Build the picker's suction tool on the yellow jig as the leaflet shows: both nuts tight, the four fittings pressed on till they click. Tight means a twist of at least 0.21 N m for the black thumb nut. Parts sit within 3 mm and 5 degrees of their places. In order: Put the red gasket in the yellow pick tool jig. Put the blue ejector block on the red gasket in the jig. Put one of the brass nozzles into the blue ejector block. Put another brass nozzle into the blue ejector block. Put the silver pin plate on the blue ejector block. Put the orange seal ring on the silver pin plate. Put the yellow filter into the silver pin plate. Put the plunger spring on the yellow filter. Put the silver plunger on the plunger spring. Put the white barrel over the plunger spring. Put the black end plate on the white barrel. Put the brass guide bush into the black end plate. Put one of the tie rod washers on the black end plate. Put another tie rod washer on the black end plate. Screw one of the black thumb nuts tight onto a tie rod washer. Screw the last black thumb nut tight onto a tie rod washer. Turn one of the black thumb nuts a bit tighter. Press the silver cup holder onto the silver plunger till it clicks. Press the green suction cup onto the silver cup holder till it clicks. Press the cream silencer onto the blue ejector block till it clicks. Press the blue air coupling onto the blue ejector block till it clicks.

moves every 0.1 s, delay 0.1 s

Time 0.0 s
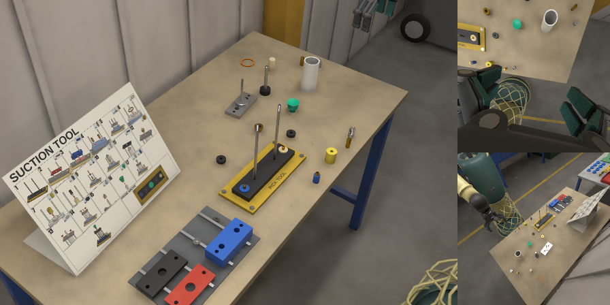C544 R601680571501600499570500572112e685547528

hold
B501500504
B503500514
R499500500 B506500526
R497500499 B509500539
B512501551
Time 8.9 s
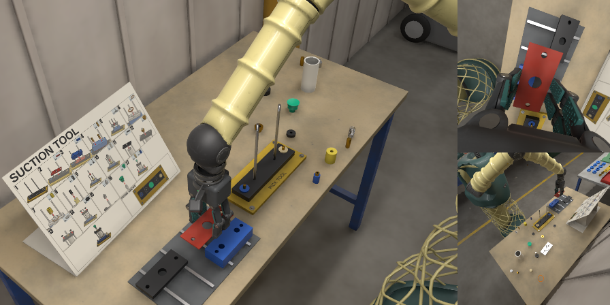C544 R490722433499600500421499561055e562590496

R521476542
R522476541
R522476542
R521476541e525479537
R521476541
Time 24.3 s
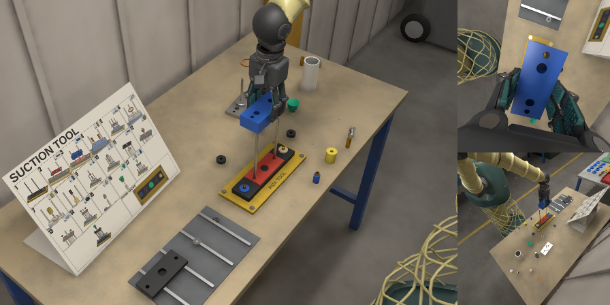C544 R522697496500600500420500561056e602566548

hold
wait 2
R500498499
hold
hold
R505499506
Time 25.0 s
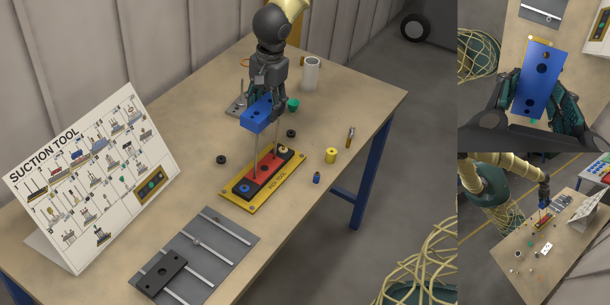C544 R522697496500600500421500561056e602566547

R510500512
R511500514
R509500511
R505499505
R502498501
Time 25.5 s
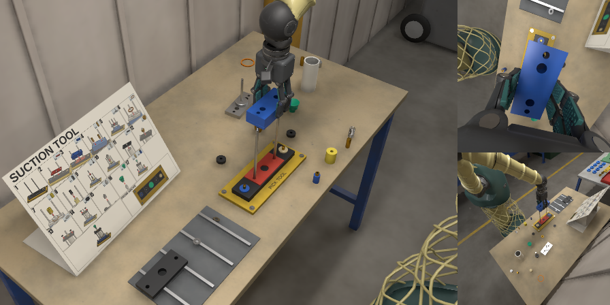C544 R526698501500600500420500561056e606565551

hold
hold
R500499499
R500501499
R500503500
R500503500
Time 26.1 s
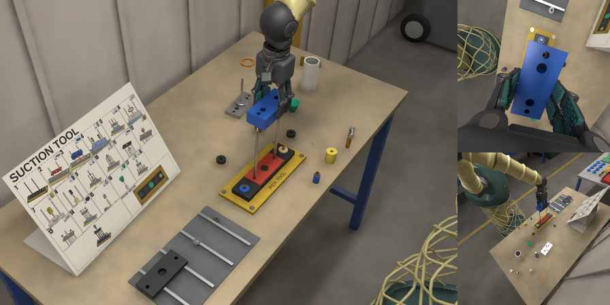C544 R526700501500600500420500561056e605565551

R500503500
R501503499
R501503499
R500503499
R500503500
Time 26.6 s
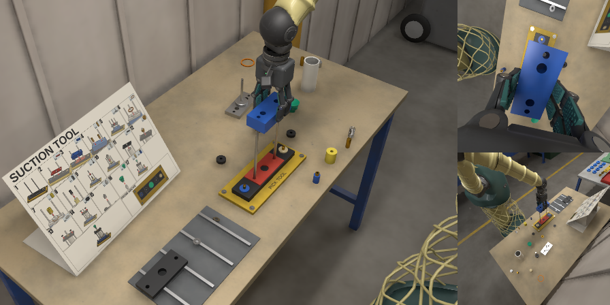C544 R526702501500600500420500561056e603566550

R500503500e497503502
R501503500e497503502
R500503500e498502500
R500501499e499502499
Re500501500
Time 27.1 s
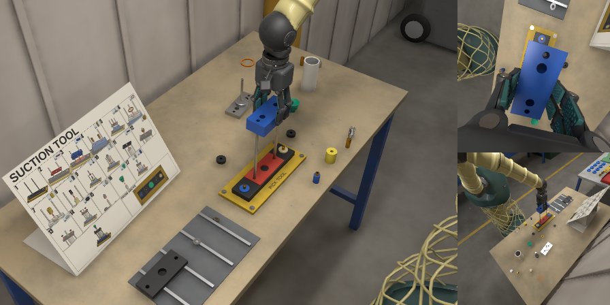C544 R526705501500600500420500561056e602568551

hold
hold
hold
R501508500
R501519500
R500526500
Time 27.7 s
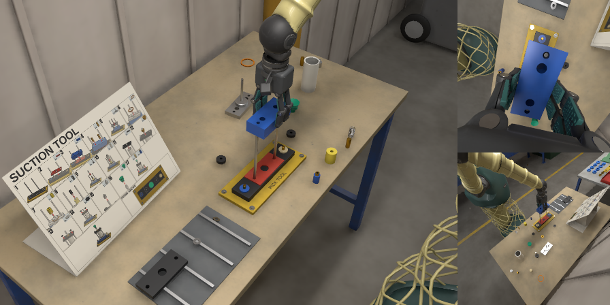C544 R526709501500600500421500561056e599569550

R500529500
R500529499e481513494
R500529499e481514494
R500530500e481514492
R501530500e482514492
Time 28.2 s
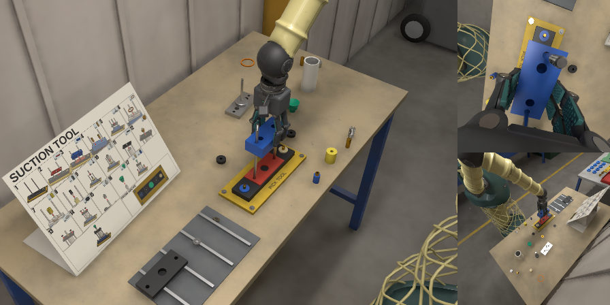C544 R526727501501600500420500561056e588576546

R501529500e482515492
R500529500e481515491
R500529500e481516490
R500528500e482515489
R500523500e485513490
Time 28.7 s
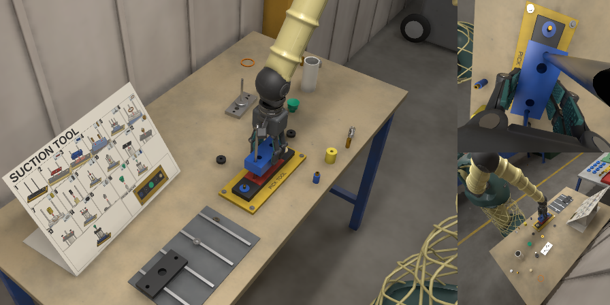C544 R526744501501600500421501561056e577585541

R500515500e490509494
R500507500e495505497
Re499501499
hold
hold
R500500500501500500514
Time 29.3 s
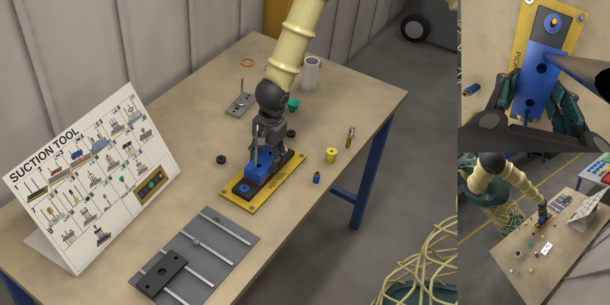C544 R526749501501600500421500561056e575588539

R500500500501500501508
hold
R501499499500500500500
hold
R500500500
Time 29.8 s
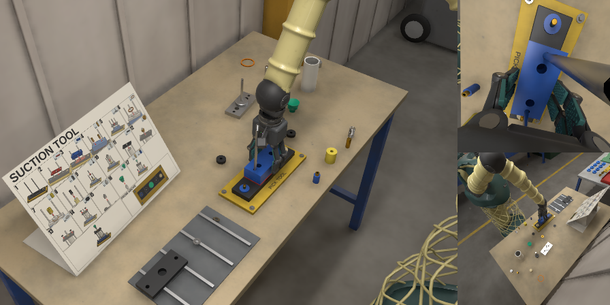C544 R526749501500600501421500561064e574587538

hold
hold
hold
R501489500e508496508
R501476500e515489512
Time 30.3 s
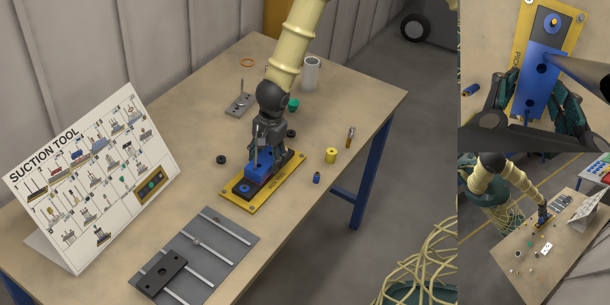C544 R526748501500600501421500561064e576587539

R500462500
R501454499
R500450499
R500449499
R500449500e532481516
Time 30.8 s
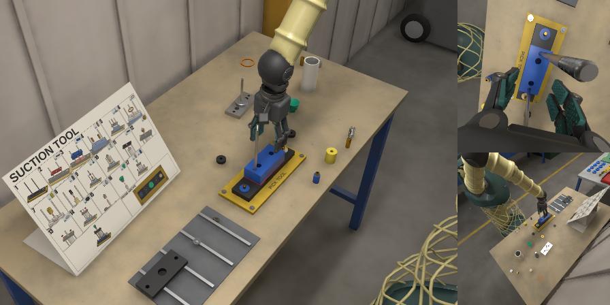C544 R526723501499600501420499561064e590574546

R500448499e532483516
R500449500
R500450499
R500453499
R500458499
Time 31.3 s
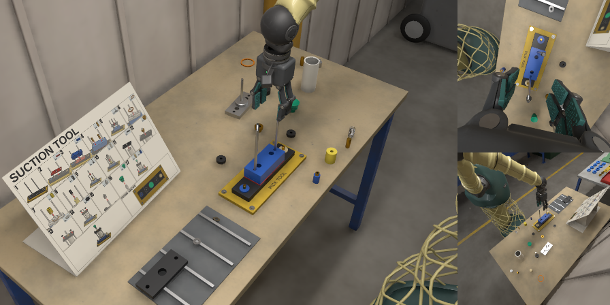C544 R526696501499600501420499561064e607564551

R500469500e515493507
R500481500e509497506
R499492500e503499502
Re501500500
R500500499
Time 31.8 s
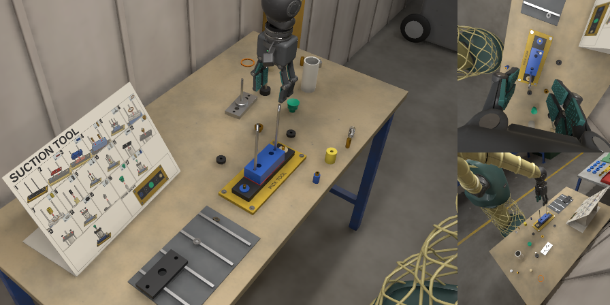C544 R526686501500600501420499561064e612562553

hold
B499500499
B494500489
B484500471
R503498501 B475501456
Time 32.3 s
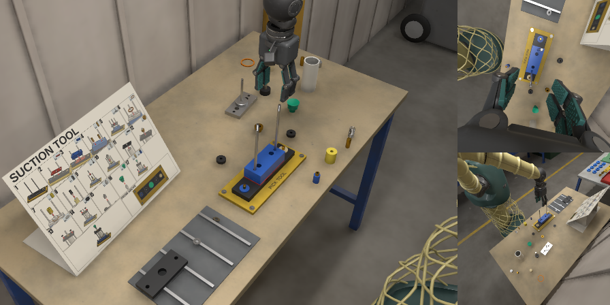C544 R531687506500600501423500564064e620562555

R505497502 B471501449
B473501453
B481501466
hold
R496502498
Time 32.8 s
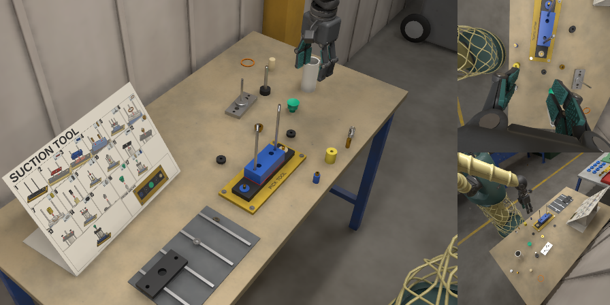C544 R555686524499600501432499574064e648562560

hold
hold
hold
hold
hold
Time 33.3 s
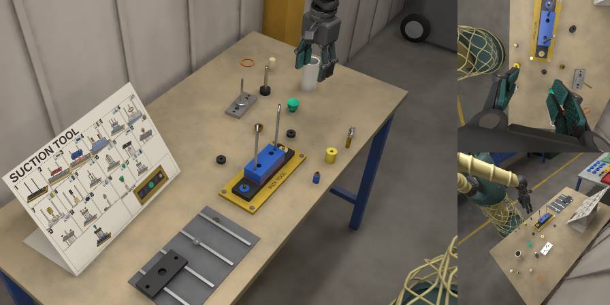C544 R554686524500600501432499574064e648562559

hold
hold
hold
R505509500500498500468
R512519500500495500500
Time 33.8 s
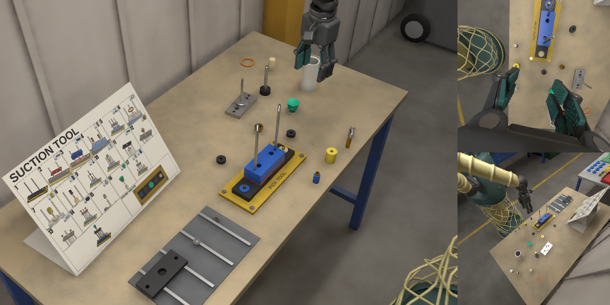C544 R555688524500600501431499573064e647562559

R519529501500491499500
R523536501501489499500
R526542501501488499500e493510509
R527542501501488500500e492511509
R527541501501488500500e490511506
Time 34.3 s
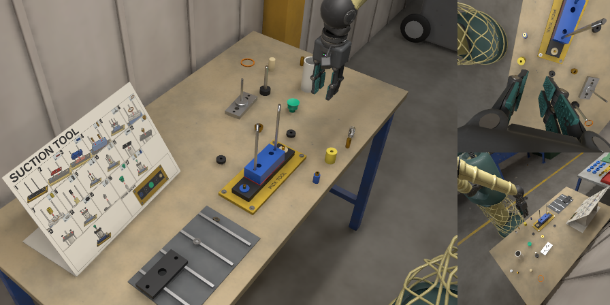C544 R567708524501600502418499558032e644567564

R527541501501488499500
R526541501501488499500
R526540501501488499500
R526541501501488499500e479511497
R525541501500488500500e476513495
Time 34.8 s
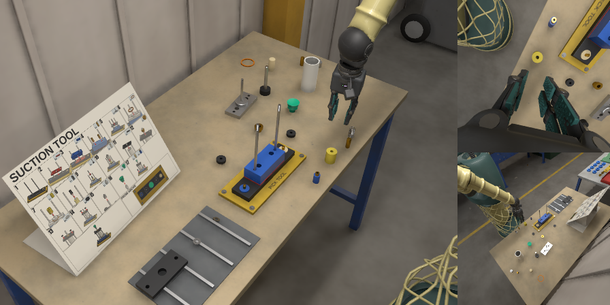C544 R582730525502600504407500537032e634573563

R522538501500490500500e473512490
R518534500501492500500e472512488
R511526500501495500500e477511489
R505517500
R502507500500499500500
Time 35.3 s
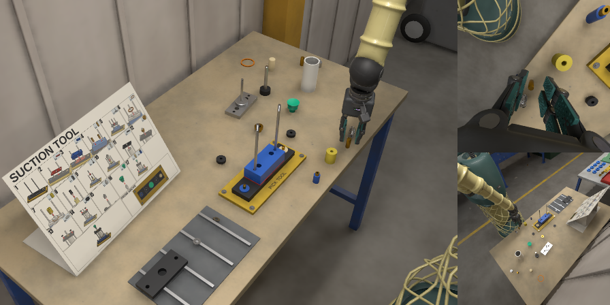C544 R590747525501600504403500525032e622579558

hold
hold
hold
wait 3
R500508500
R499517501
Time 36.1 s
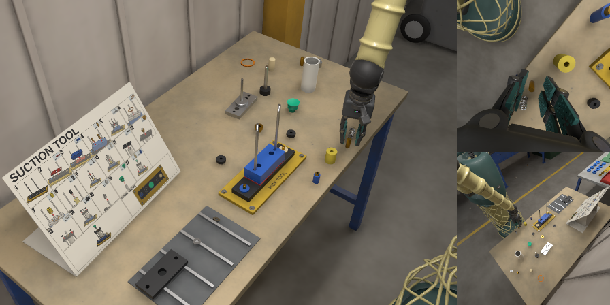C544 R590748525501600504403500525032e620580558

R499518501
R500514500
R501507499
hold
hold
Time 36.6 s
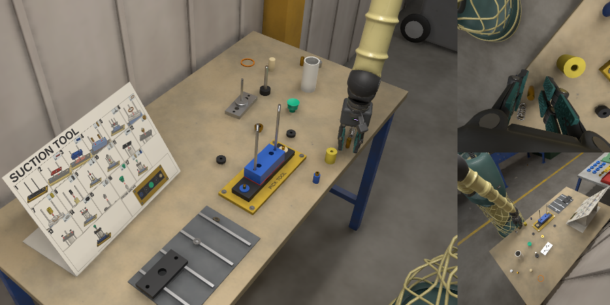C544 R590755525501600504403500525032e614584556

hold
R500500500500500500478
hold
hold
hold
hold
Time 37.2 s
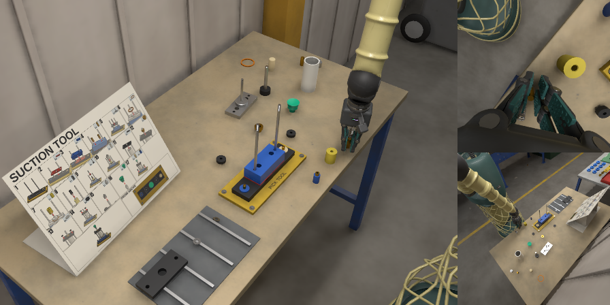C544 R590755525501600504403500525013e614584556

R500499500500500500496
Re501501503
hold
hold
hold
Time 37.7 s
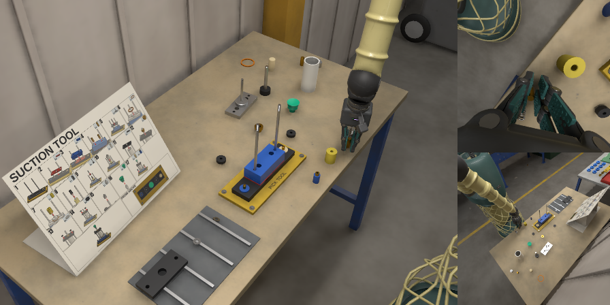C544 R590755525501600504403500525013e615584557

hold
R500487500
R498474499e522481503
R492460496e532477508
R483453492e536479512
R474454489e529485511
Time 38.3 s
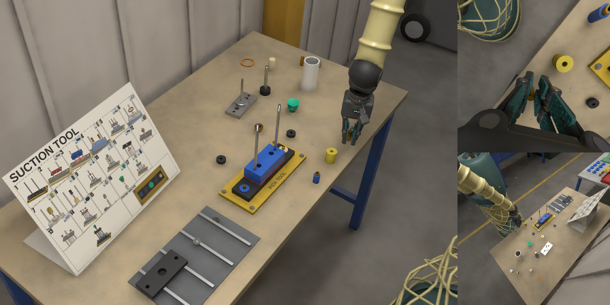C544 R587742524501600504403500525013e627575559

R467458486500499499500e519491507
R462462484e509495503
R459464483e503498499
R459465483e499498496
R459465483500499501500e496498494
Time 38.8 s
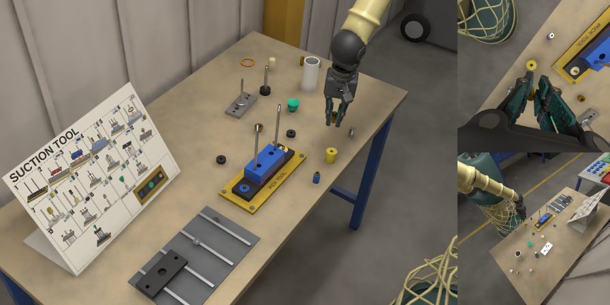C544 R568720517502600505403501524013e632572560

R459466483
R459466483
R459466484500499500500
R460465484
R460465483
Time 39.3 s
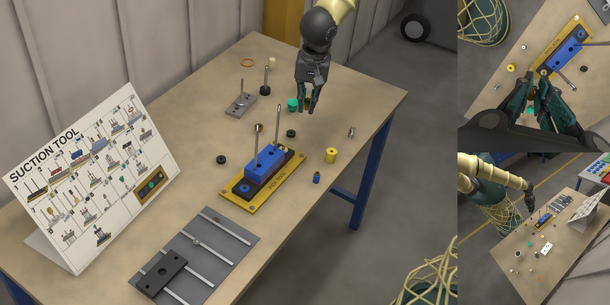C544 R546701508502600505403500522013e627571554

R460470483
R467492486e480510490
R476517491500499501500e476516493
R487539497e476518494
R496551499e476520496
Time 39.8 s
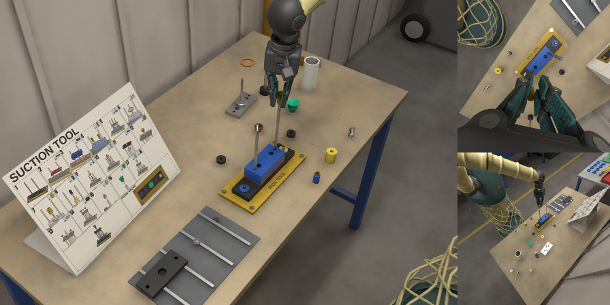C544 R528697501501600505402500522013e616576548

R501557499
R501557500
R501554501
R501548501e479524497
R502536500
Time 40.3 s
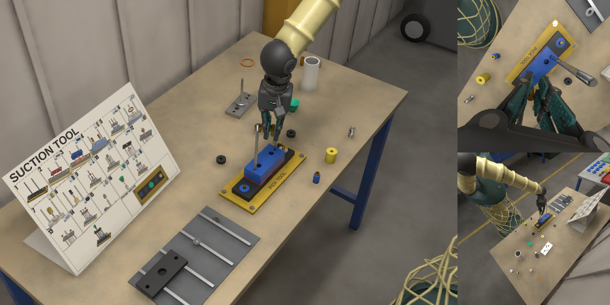C544 R528726501501600505402500522013e603589545

R501523500
R501510500500500500500
hold
hold
hold
hold
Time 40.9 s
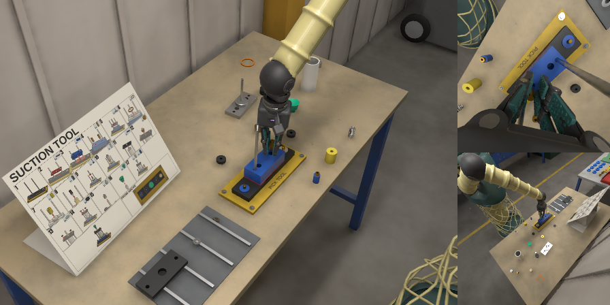C544 R528735501501600505402500522013e600592544

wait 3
R500501500
R500503500
R500505500
R500506500
R500505499
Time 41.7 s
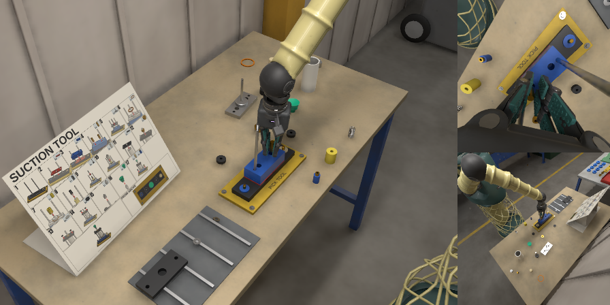C544 R528737501501600505402500522013e599593544

R500505499
R500505500
R500505500
R500503500
R500501500
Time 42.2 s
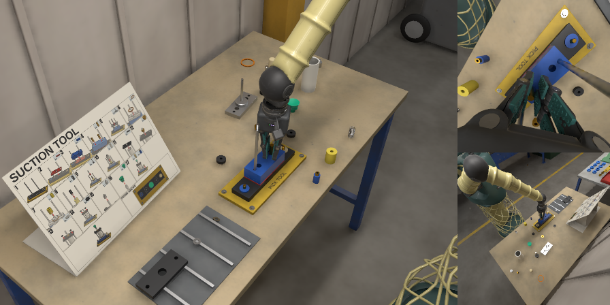C544 R528739501501600505402500522013e598594543

R500500500
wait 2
R500504500
R500508500
R500509500
R500507500
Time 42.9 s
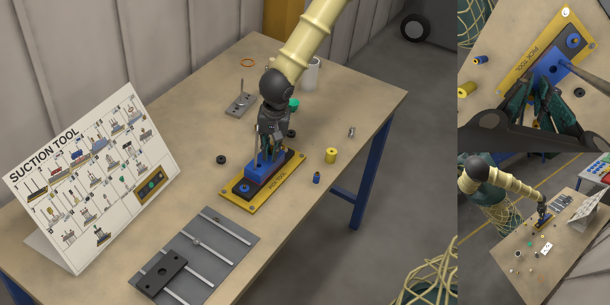C544 R528742501501600504402500522013e596596543

hold
hold
hold
R500500500500500500514
R500500500500500500509
hold
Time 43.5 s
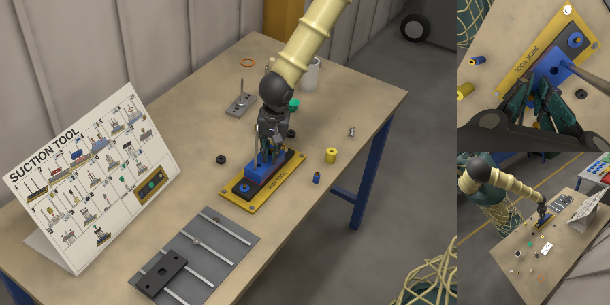C544 R528743501501600504402500522019e596596543

hold
hold
hold
R500489499
R500476499
R501460500e518481509
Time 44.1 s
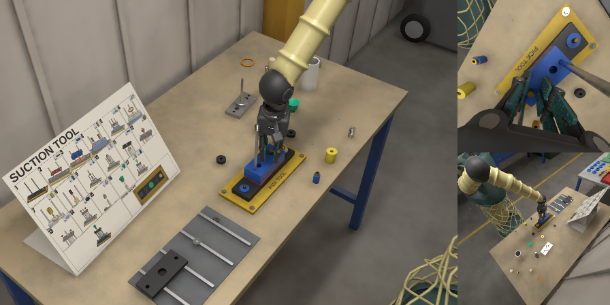C544 R528738501501600504402500522022e598593543

R501451500
R500447500
R500447499
R500446499e524478506
R501448502500501499500e524481508
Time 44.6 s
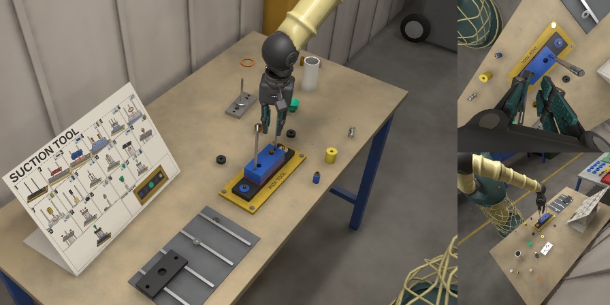C544 R528710501501600505402500522022e611580547

R503456513500504499500
R506467525500508500510
R509487538500512500500
R512504547500516499500e518500522
R512512551500517499500
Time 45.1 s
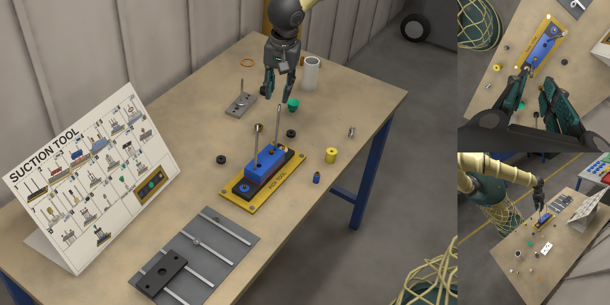C544 R532697517502600504408500539032e624574555

R512514551500516500500
R512514549500516500500
R513513548501516500500e514505519
R512513549501516500500
R512514550500516500500
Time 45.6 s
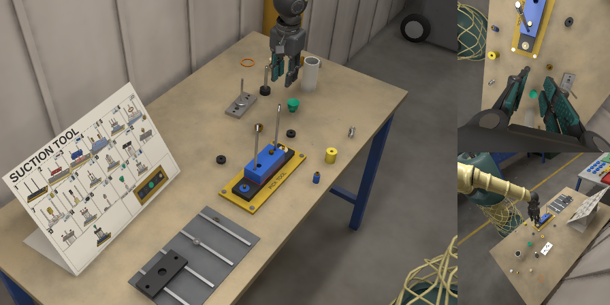C544 R539705544503600503424500565032e632577566

R513514550500516500500
R513513549501516500500
R512513549501517500500e512509516
R512513549501516500500e512510517
R512514550501516500500e510510516
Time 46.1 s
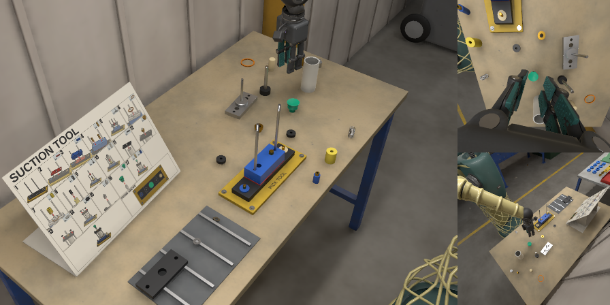C544 R546713572504600502447500585032e639582576

R513514550501516500500
R512514548500516500500
R512513548500516500500
R513514550501516500500e508514515
R513513549501516500500
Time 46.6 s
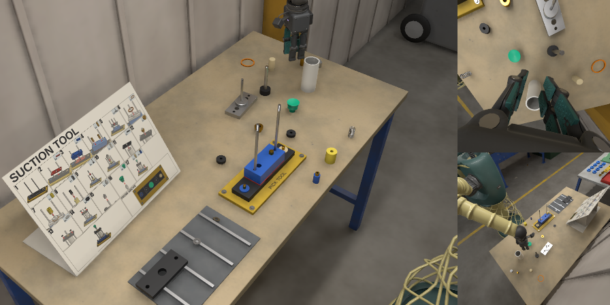C544 R552720599505600501476500597032e644589585

R513513549501517500500
R512513549501516500500
R512515549501516500500e504519515
R512516548500516500500
R512521546500515500500
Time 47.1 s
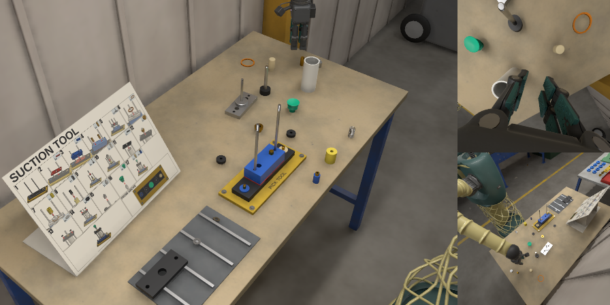C544 R559729626505600499507501600032e647599593

R510525542501514500500
R508531532501511500500
R505534522501507501500
R503529512501504501500
R501519504e496513504
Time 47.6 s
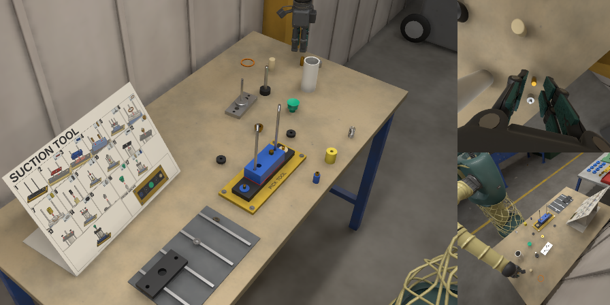C544 R564745643505600498525501597032e644612598

R499508499e498507502
R499501498e500501500
Re500499500
hold
hold
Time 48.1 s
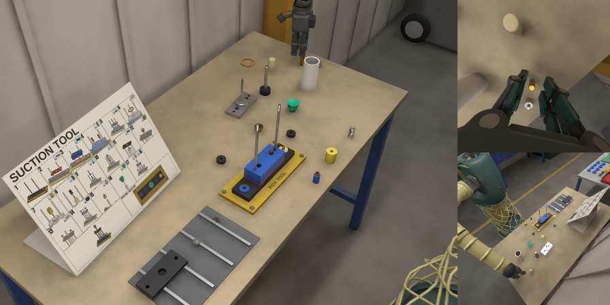C544 R563747643504600499525500597032e643613599

hold
hold
R500498498
hold
R500499499
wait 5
R499508500
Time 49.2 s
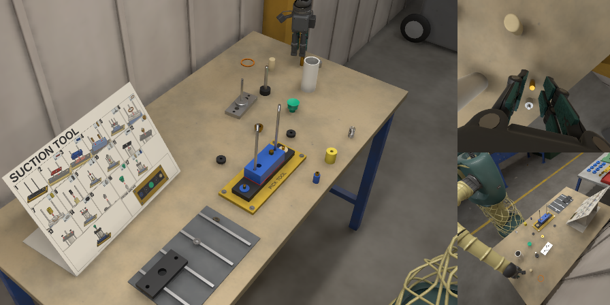C544 R563747642504600499525500597032e643613598

R498516501
R499518501
R500514500
R500507499
hold
